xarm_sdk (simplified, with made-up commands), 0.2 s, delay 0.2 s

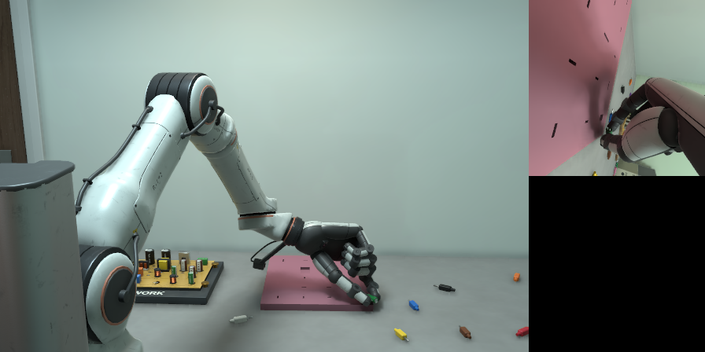R 616 -384 41, -53 -64 -56, 77 -64 0, 0, tips 31 53 177, 30 84 178, 8 57 91, -14 53 83, -30 54 77. Base. Camera -658 -344 593, 96 14 -23, 13 -99 -3
arm.set_servo_cartesian([616.2, -384.4, 41.4, -179.9, 56.1, 50.1])
arm.set_gripper_position(0)
arm.move_thumb(31.3, 53.3, 177.3)
arm.move_index(30.2, 83.5, 178.4)
arm.move_middle(7.6, 57.1, 90.8)
arm.move_ring(-14.0, 53.4, 83.4)
arm.move_little(-30.4, 53.8, 76.8)
base.move(0.0, 0.0, 0.0)

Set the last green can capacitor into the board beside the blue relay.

arm.set_servo_cartesian([616.8, -384.1, 35.7, -179.9, 56.1, 50.1])
arm.move_thumb(31.4, 57.3, 175.9)
arm.move_index(30.0, 80.4, 177.4)
arm.move_middle(7.6, 57.1, 91.2)
arm.move_ring(-14.4, 53.7, 83.4)
arm.move_little(-29.5, 53.9, 77.0)
base.move(0.0, -0.1, 0.0)
